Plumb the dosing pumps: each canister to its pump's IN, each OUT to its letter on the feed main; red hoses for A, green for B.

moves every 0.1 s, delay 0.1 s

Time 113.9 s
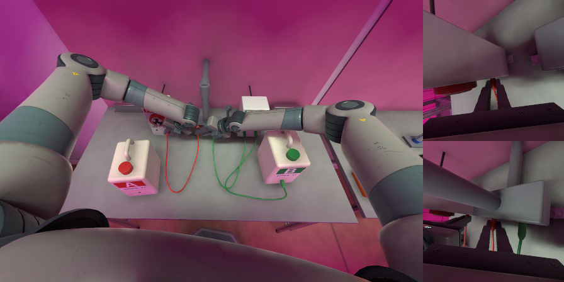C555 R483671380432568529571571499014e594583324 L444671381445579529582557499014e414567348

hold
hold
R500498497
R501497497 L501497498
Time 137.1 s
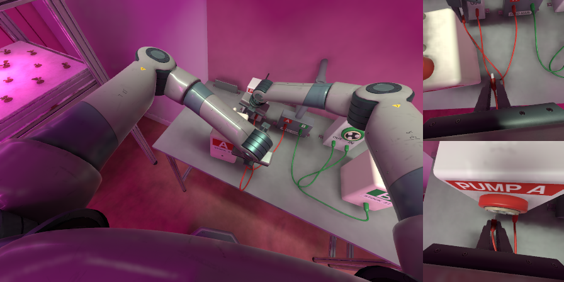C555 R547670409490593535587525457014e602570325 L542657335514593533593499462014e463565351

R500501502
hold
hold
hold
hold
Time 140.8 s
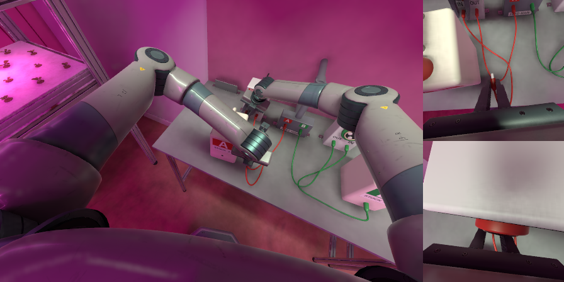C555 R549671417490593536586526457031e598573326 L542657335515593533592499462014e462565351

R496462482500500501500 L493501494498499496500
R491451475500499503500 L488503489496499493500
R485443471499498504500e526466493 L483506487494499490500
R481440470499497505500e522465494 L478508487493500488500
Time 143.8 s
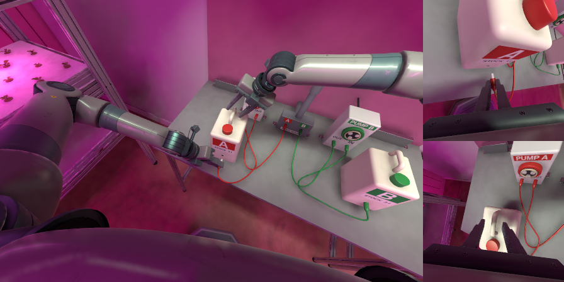C555 R525626375465589529585543470050e623547316 L512669335561578508577443472014e394580337

R497508501 L500505506
hold
R500500499
L501500499
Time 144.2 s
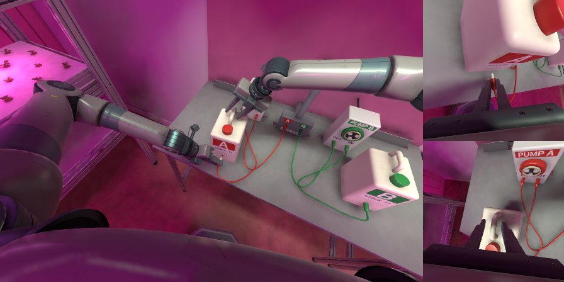C555 R524629376465589529585543470045e621550318 L511671337561578508577443472014e395579337

R500499499500500500460
R500499499500500500460
R500499499500500500460
R500498499500500501484
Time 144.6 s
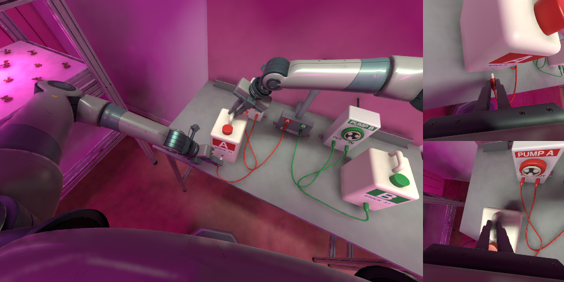C555 R524630376465589529585543469016e621550318 L512671337561579508577443472014e395579337

R500499499
R500502499
R500505499
R500507499
R500508499
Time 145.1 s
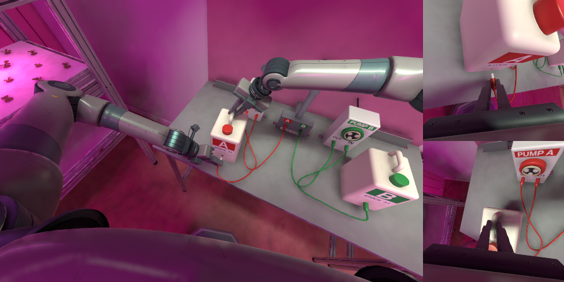C555 R524630377465589529585544469016e621550318 L512671338561578508577443472014e395579338

hold
hold
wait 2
L500500501
hold
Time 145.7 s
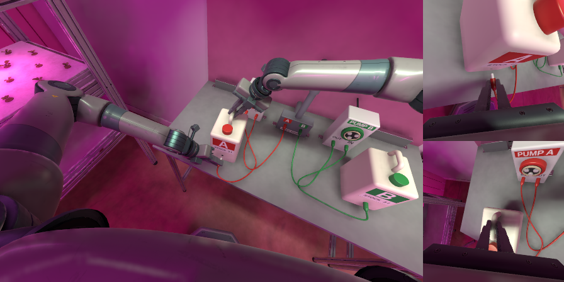C555 R524630377464589529584544469016e621551318 L512671338561579508577443472014e395579338

hold
hold
L502498504
L503496508
L504497510
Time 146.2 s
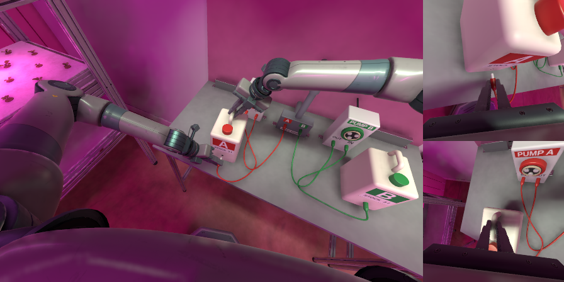C555 R524630377464589529584544469016e621551318 L512671339561578508577443472014e395579338

L503499508
L502500506
L502500505
R500508497 L503499509500499500500e507494505
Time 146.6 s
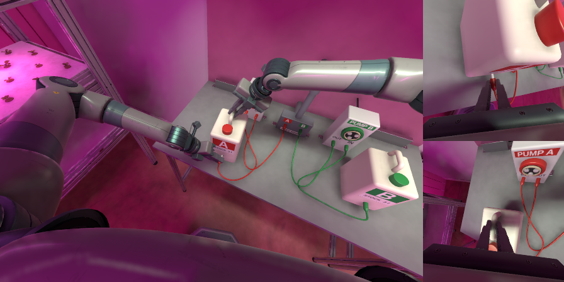C555 R524630377464589529584544469016e621551318 L513671342561579508577443472014e397577340

R499508496 L505499515501498500500e508496505
R497508491 L507499520502498499500e509497505
R496508487 L507499522503498499500e508499504
R495508486 L507499522e507498504
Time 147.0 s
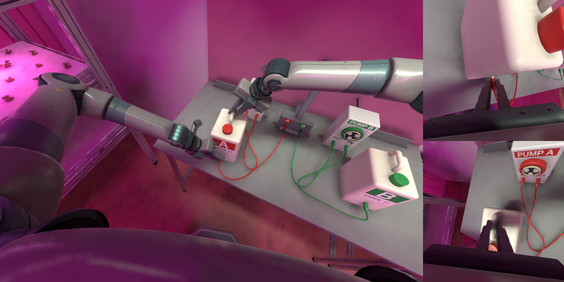C555 R524630377464588530584545469016e622551318 L514671344562578507577442473014e400575342

R495508487 Le507500503
R497509492 L503499510503498500500
R499509498 L500499504502499501500
L499499500
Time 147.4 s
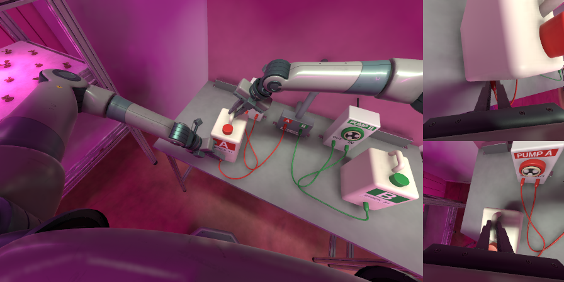C555 R524629377464588531584545469016e622551318 L514671345562578507577442472014e400574342

R500508498 L498499497
hold
hold
hold
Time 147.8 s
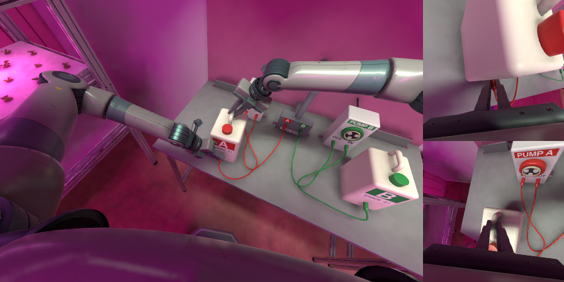C555 R523630377464588530584545469016e621551318 L514671344561579508577443472014e399575341

R500508498499499499529 L498499497500500500517
hold
hold
L500499498
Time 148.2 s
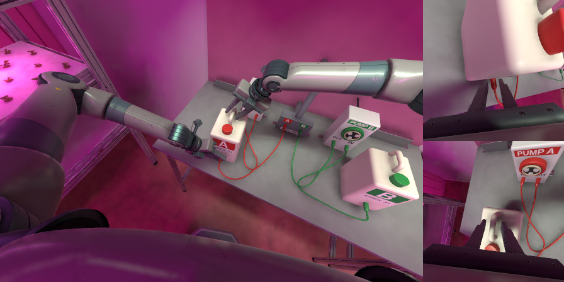C555 R523631377464589529584544469044e620551318 L514671344561579508577443472031e399575341

R503496496 L499497498
R508483491 L497494498
R516468486500500500500e515479489 L490487498
R523457481500500499500 L483479497500500502500
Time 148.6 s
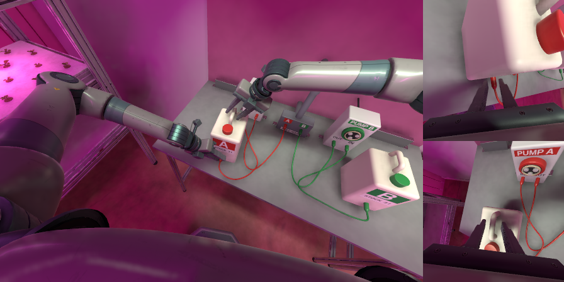C555 R524629375465589529585544469045e622550317 L513670343561579508577443472031e398575340

R530460478500500496500 L473469499501500505500
R537470475500500493500 L463461501502500509500
R544481475499501491500 L456456505503500512500
R549488474499501490500e523481476 L453453508503499514500e479442492
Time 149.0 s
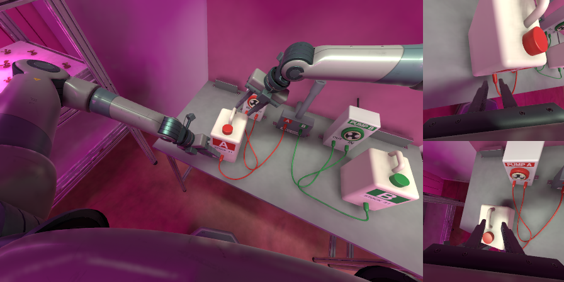C555 R534616369468590529586540470045e630540310 L504660343557582509580447472031e392564339

R552492473499501489500e524482474 L452452509503499515500e479445488
R553493472500500488500e524484473 L451452510503499516500e478455483
R553493472500500488500e523488472 L451452511503500517500e480456483
R554494471500500488500e523490470 L451452512503499517500e484456483
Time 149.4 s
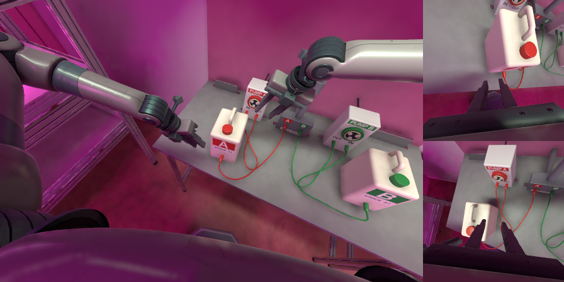C555 R552612360480593530590529468045e640534300 L487644347542590514588463471031e383545335

R555495471499500488500e523492469 L451451513503499517500e487454482
R556495471499500487500e522493468 L451451514503498517500e486463481
R556495471500500487500e521495467 L451450513503498518500e486472481
R556495471500500487500e521496465 L450450512503498518500e489473482
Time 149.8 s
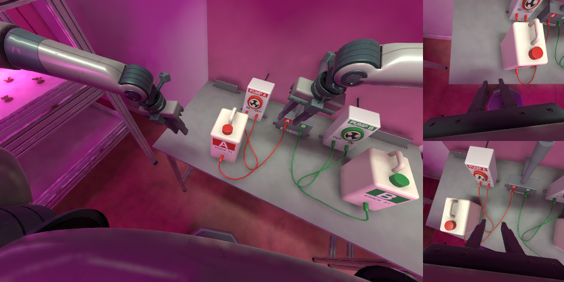C555 R572611351494595530594516469045e649531289 L470627352524596518594482471031e376530327

R553495473500500487500e519498467 L453453511503498518500
R547496476500500488500e515499472 L458458509503498516500
R534497482500500491500 L470469506503498512500
R518498490 L483482504502499507500
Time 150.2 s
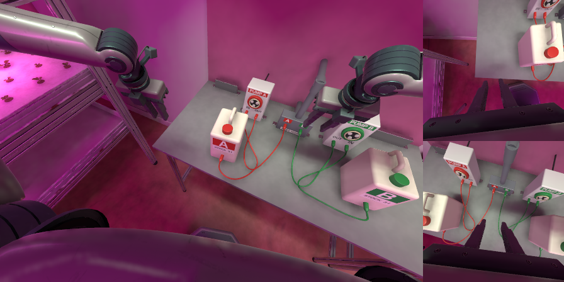C555 R591609342508595530595501469045e656530276 L453610356503598521596503473031e372520321

hold
hold
L499500500500500501500
hold
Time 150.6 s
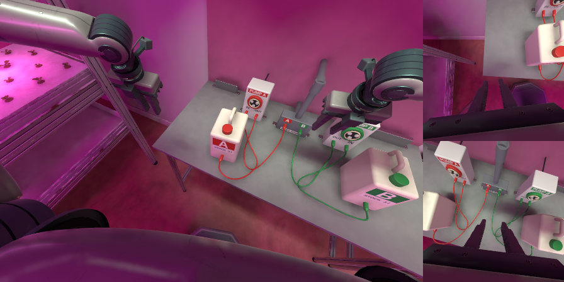C555 R596609339512595530595498469045e658530273 L449606357497597523596509474031e372518319

R500499498 L500499498
hold
hold
hold
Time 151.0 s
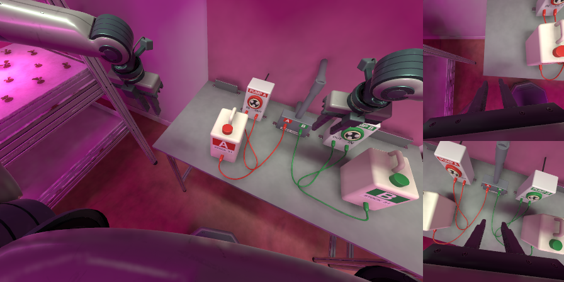C555 R596609339512595530595497469045e658530273 L449606357497597523596509474031e372518320

hold
hold
hold
hold
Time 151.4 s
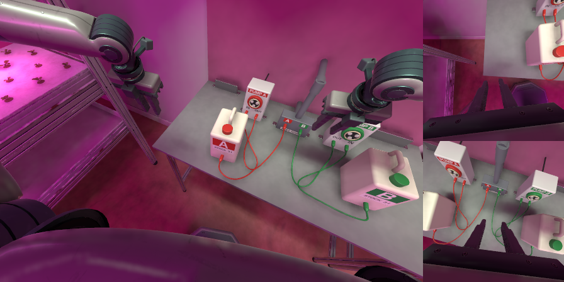C555 R596609339512595530595497469045e658530273 L449606357497597523596509474031e372518320

hold
hold
hold
hold
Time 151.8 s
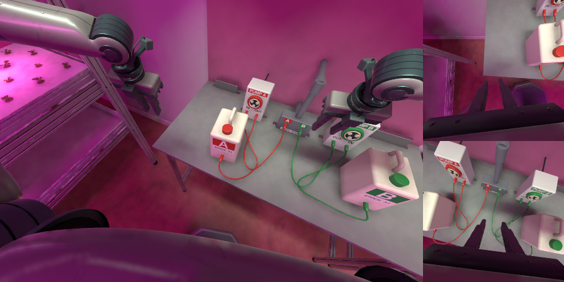C555 R596609339512595530595497469045e658530273 L449606357497597523596509474031e372518320

done
